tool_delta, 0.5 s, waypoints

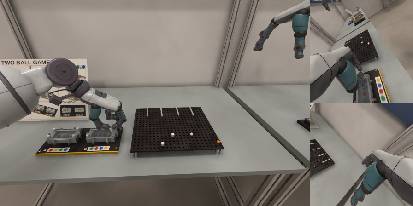R 455 108 565, 0 100 0, -39 0 92, 119, tips 21 -14 152, 30 130 154, 6 130 155. L -168 372 429, 0 100 0, -96 -1 -26, 0, tips 24 -44 133, 27 -70 136, 9 -56 79. Base. Head -23 31. Camera 1246, 0 52 86, 100 0 0

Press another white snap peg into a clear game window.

R500500500t500500500 L499500512499500500500t500496498i500503498m500501502 B500500500
